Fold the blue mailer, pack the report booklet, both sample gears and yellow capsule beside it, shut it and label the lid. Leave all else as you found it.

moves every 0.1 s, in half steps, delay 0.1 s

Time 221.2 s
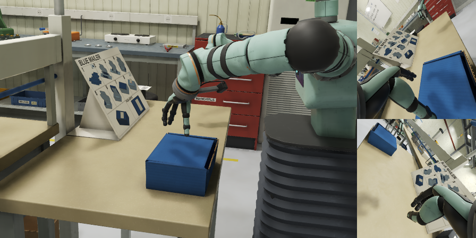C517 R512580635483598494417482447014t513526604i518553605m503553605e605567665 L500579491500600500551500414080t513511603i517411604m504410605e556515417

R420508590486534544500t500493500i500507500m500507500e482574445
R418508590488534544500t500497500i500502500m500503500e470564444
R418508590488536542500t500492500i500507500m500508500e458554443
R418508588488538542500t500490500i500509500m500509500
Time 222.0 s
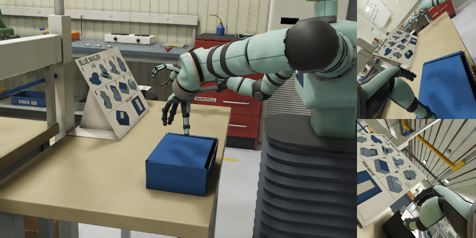C517 R475584674425566500434425498043t513511604i518567605m503568605e586587641 L500579492500600500551500414080t513511603i517411604m504410605e556515417

R510546527502530527500
hold
R502500500500504502500
hold
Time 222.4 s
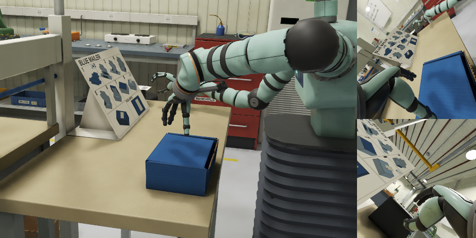C517 R476592680416553513448415508044t513511604i518567605m503568605e584591632 L500579491500600500551500414080t513511603i517411604m504410605e556515417

hold
R485504503502500502500t500503500i500498500m500498500
R470508505501500504500t500504500m500499500
R466506505501502504500t500509500i500495500m500498500
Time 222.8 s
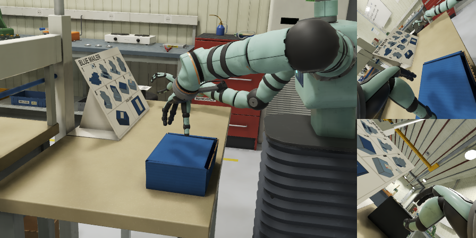C517 R473593680415552513449414508043t513512604i518567605m503567605e579589631 L500579491500600500551500414080t513511603i517411604m504410605e556515417

R470504504501502504500t500503500i500497500m500497500
R474500504t500504500i500497500m500498500
R477498503500500500500t500499500i500499500
R487498503m500499500
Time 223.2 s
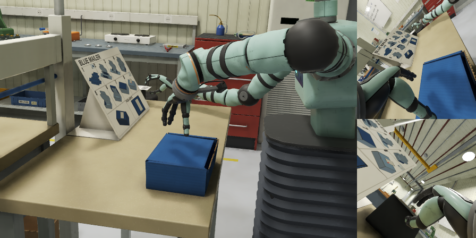C517 R466594681414549514451413508034t513517604i518563605m503565605e571584631 L500579491500600500551500414080t513511603i517411604m504410605e556515417

hold
hold
Rt500502500i500498500m500498500
Rt500507500i500492500m500493500
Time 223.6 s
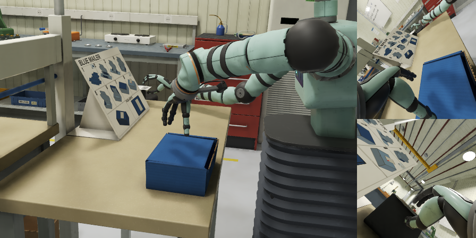C517 R465595682414550514451413508035t513516604i518563605m503564605e570584631 L500579491500600500551500414080t513511603i517411604m504410605e556515417

Rt500511500i500489500m500489500
Rt500511500i500489500m500489500
Rt500501500i500499500m500500501
Rt500505499i500496499m500499500
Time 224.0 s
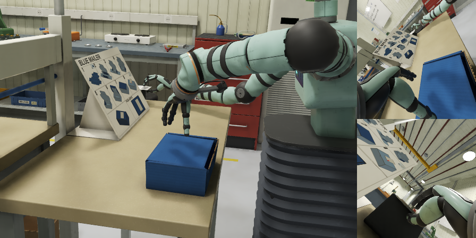C517 R465595682414550514451413508014t513526604i518552605m504553605e570584631 L500579491500600500551500414080t513511603i517411604m504410605e556515417

Rt500502500i500498500m500496500
Rt500502499i500497499m500497499
Rt500506498i500495499m500497499
Rt499500500i500501500m500501500
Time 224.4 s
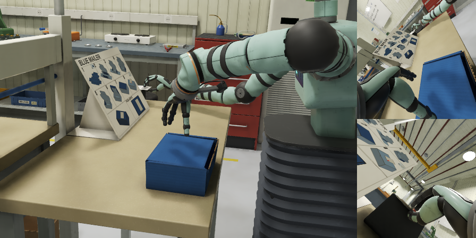C517 R465595682414550514451413508010t513528604i518550605m504551605e570584631 L500579491500600500551500414080t513511603i517411604m504410605e556515417

Rt500503500i500498500m500499500
Rt501506499i500496499m500497500
Rt500498501i500500501m500499501
Rt500499500i500501500m500500501
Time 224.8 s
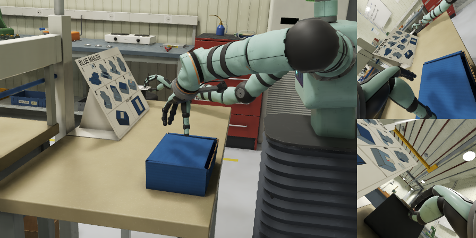C517 R465595682414550514451413508003t513533603i518547604m504550605e570584631 L500579491500600500551500414080t513511603i517411604m504410605e556515417

Rt500503499i500498499m500499499
Rt501510496i500493497m500497498
Rt501511497m500496498
hold
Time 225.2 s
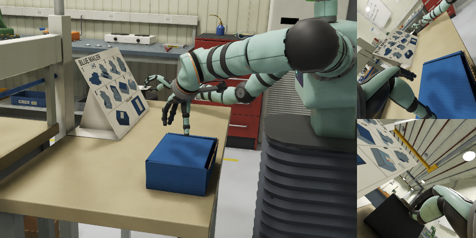C517 R465595682414550514451413508000t513535602i518546604m504548604e570584631 L500579491500600500551500414080t513511603i517411604m504410605e556515417

R502494498t500506498i499494498
R500478500
R496458501t501506498i499493498m500498500
R489440502
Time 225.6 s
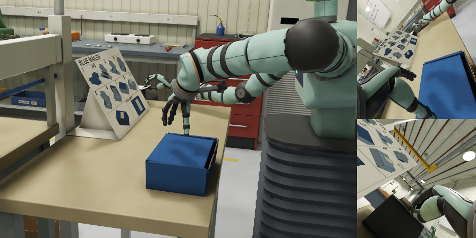C517 R464592682414550514451413508000t513536602i517545604m503547604e571584632 L500579491500600500551500414080t513511603i517411604m504410605e556515417

R485428503
R481422504t501507497m500498499
R481428504i500494498
R489454502m500497499
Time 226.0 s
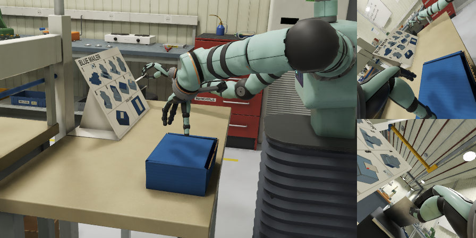C517 R460577682415550514451413508000t513536602i517545604m503547604e569579637 L500579491500600500551500414080t513511603i517411604m504410605e556515417

Rt501507498
R502494500
hold
Rt501508497i499493497
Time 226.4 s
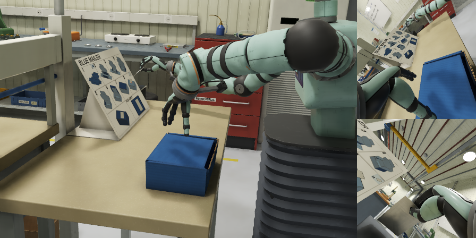C517 R459573683414550514451413508000t513536603i518545604m503546604e569578638 L500579491500600500551500414080t513511603i517411604m504410605e556515417

Re507494514
Re516490530
Re517486533
Re514486528
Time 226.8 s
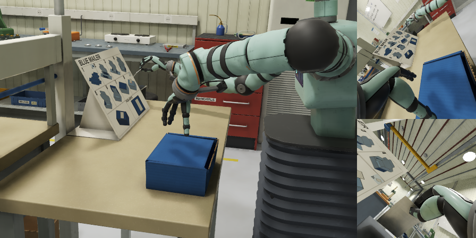C517 R459574683414550514451413508000t513536603i517545604m503546604e572577643 L500579491500600500551500414080t513511603i517411604m504410605e556515417

R517496479e538498533
R539494435502500500500
R556494400e595472579
R563498387500498502500
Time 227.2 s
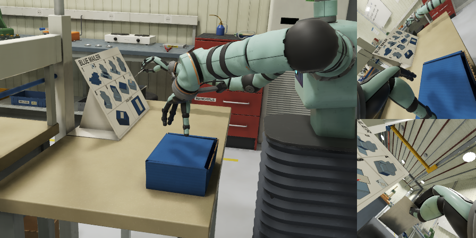C517 R464573674415550516451413508000t513536603i517545604m503546604e588573656 L500579491500600500550500414080t513511603i517411604m504410605e556515417

R563502387
R560502391
R557498392500498500500m501496498
R558496390
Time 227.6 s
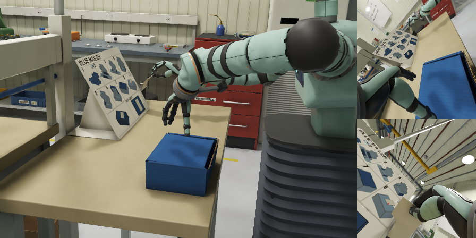C517 R477575649415550515451413508000t514536603i517545605m503546604e598570662 L500579491500600500551500414080t513511603i517411604m504410605e556515417

R560496391t499507497i500491496e520530482
R559496393m500497499e516540473
R559494393e512544466
R559494393i500492497e510550457
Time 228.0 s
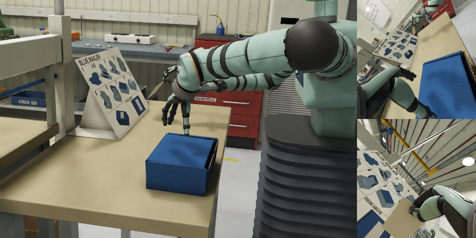C517 R490576626415550515450414508000t515536603i517545604m504545604e603578657 L500579491500600500551500414080t513511603i517411604m504410605e556515417

R557496392e508554446
R557496392t498507498e508558436
R559496393e511560425
R559496394e515558415
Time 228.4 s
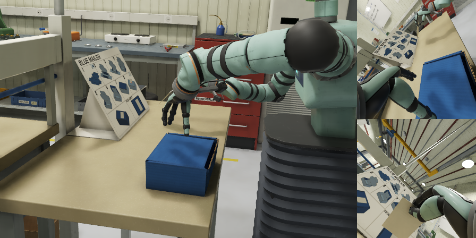C517 R503576602415550515450414508000t514536603i518544605m504545604e605591643 L500579491500600500551500414080t513511603i517411604m504410605e556515417

R559496394
R559496396t498509497i499492497
R559498396
R559498396
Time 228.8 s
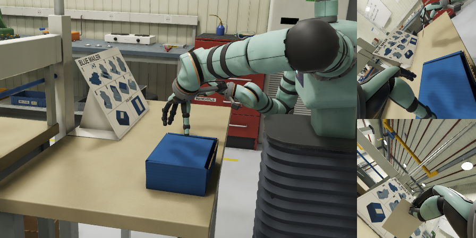C517 R516576578415550515451413508000t514536603i518544605m504545604e611601622 L500579491500600500551500414080t513511603i517411604m504410605e556515417

R549496413
R527494443
R498490489
R470488542
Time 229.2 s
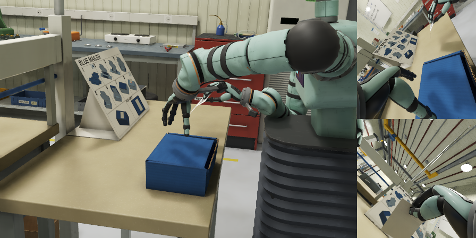C517 R524575562415550515451413508000t513536604i518544605m504545604e614604609 L500579491500600500551500414080t513511603i517411604m504410605e556515417

R453486573498500500500
R449484581
R449484579
R449482579
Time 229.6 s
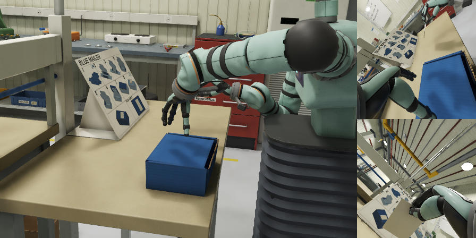C517 R514573577415550514450414508000t513536604i518544605m504545604e606600624 L500579491500600500551500414080t513511603i517411604m504410605e556515417

R449482579
R449484579
R461486561
R485492529t500509496m500496498
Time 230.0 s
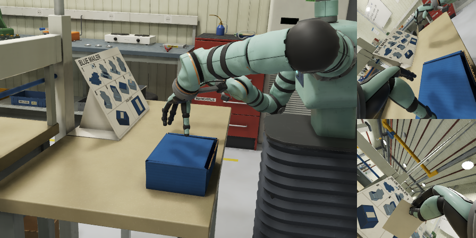C517 R502570594415550514451413508000t513536604i518544605m504545604e599593638 L500579491500600500551500414080t513511603i517411604m504410605e556515417

hold
hold
R502496498
B499503500
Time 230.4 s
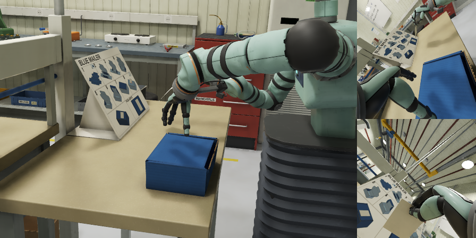C517 R501570596415550514451413509000t513536603i518544605m504545604e599592639 L500579491500600500551500414080t513511603i517411604m504410605e556515417

B496511499
B492523497
B488534496
B485544496
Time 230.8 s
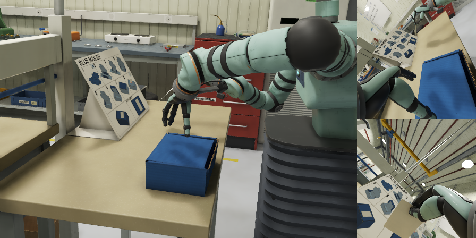C517 R502570591415550515451414509000t513535603i518544605m504545604e601592629 L501579486500600500550500413080t513511603i517411604m504410605e557515408

B483552495
B481556494
B480558494
Rt501510497 B480559494
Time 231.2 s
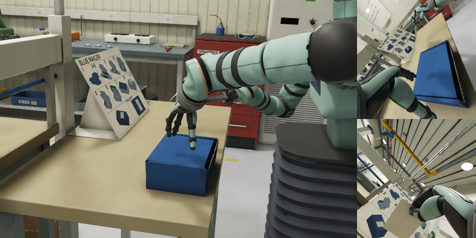C517 R507570566415550516451413510000t513535603i518544605m504545604e607592604 L504579462500600500549500413080t513511603i517411604m504410605e559515383

B481556494
B483549495
B486541496
B489532497
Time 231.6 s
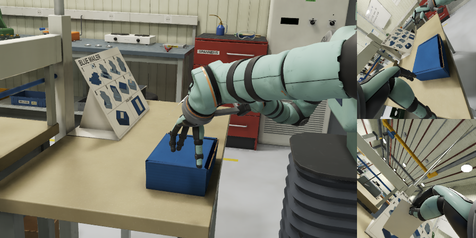C517 R512569543415550518451413510000t513536604i518544605m504545604e612592581 L507579439500600501547501412080t513511603i517411604m504410605e560515362

B493520498
B497508499
R502500509
hold
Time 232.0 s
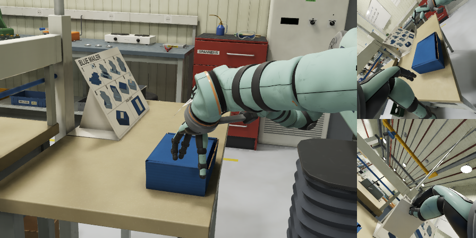C517 R513570537415550518451413511000t513536604i518544605m504545604e613592576 L507579432500600500547501412080t513511603i517411604m504410605e560516356

hold
hold
hold
hold
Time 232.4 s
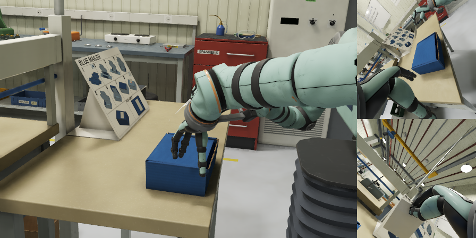C517 R513570537415550518451413511000t513536604i518544605m504545604e613592576 L507579433500600500547500412080t513511603i517411604m504410605e560515356

hold
hold
Rt502510496m500497499 L493496531502512500500t500490501i500505501m500506500
L483496558506522501500t500487501i500511501m500511500
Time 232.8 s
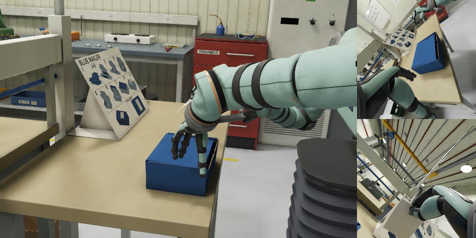C517 R513570537415550518451413511000t513536604i518544605m504545604e613592576 L507579434500600500545500411080t513511603i517411604m504410605e558517357

L479498567508526502500t500485501m500512500
L479498567508526502500t500488500i500511500m500512500
L479496567507526504500t500494500i500512500m500512500
L481496567507526504500t500492500i500512500m500512500
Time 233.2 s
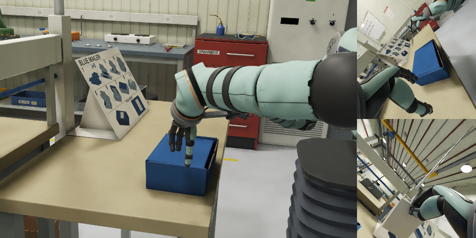C517 R513570537415550518451414511000t513536604i518544605m503545605e613592576 L502579449500600506527506404057t513494604i517424605m504424605e546525366

L481498567508526502500t500493500i500512500m500512500
L479498567508524502500i500505500m500505500
L479498567507524504500t500496500i500505500m500505500
L481496563507524504500t500496500
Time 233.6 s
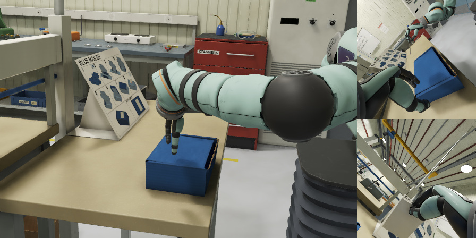C517 R513570537415550518451413511000t513536604i518544605m503545605e613592576 L497579464501599511507511401039t513487604i517436605m504436605e536533377

L489496539503514503500
Lt500499500
Lt500491499i500507499m500504499
Lt500499500i501500500m500501500
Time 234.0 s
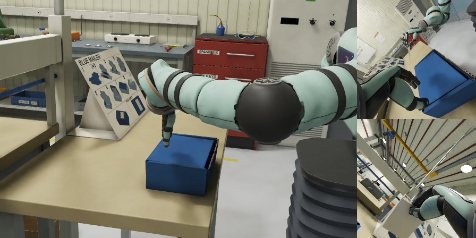C517 R513570537415550518451413511000t513536604i518544605m503545605e613592576 L494579471500599513498513401033t513485604i517439605m504439605e533535382

R502498492 Lt500493499i500504499m500502499
R502498453 Lt500502500i500497500m500498500
R504498413500498500500
R504496394
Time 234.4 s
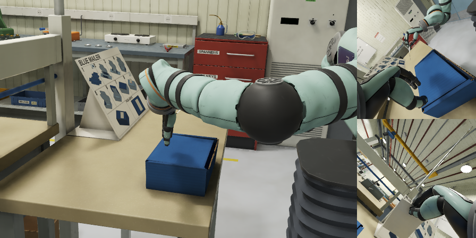C517 R513570530415550518451414511000t513536604i518544605m503545605e610596567 L494579471500599513498513401027t513480604i517441605m504440605e533535382

R505496390 L502496498
R506498393500498500500
R506502401e466504435 L503496507500502500500
R504518435e466494480 L504502536496506501500
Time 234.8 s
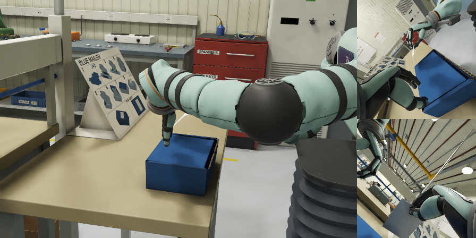C517 R514570506415550518451413510000t513536604i518544605m503545605e603600548 L494579470500599514498514401031t513482604i517439605m504439605e533535382

R502534472e484494507 L505506567491510502500
R503540495e503500513 L506506581489510502500
R506536501500498502500e509502512 L508506582487510501500
R508534500501498504500 L509508578487510501500
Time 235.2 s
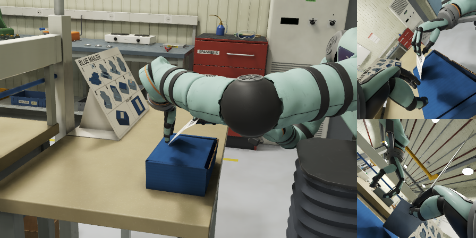C517 R514578500415550517451413510000t513536604i518544605m503545605e603600550 L495581484501600507491507401031t513482604i517439605m504439605e525536398

R513532499501498506500 L510508574491510502500
R517528498502500511500 L510516564493508503500
R519526496502500511500 L510528547
R515514497501500506500 L509530533e499514533
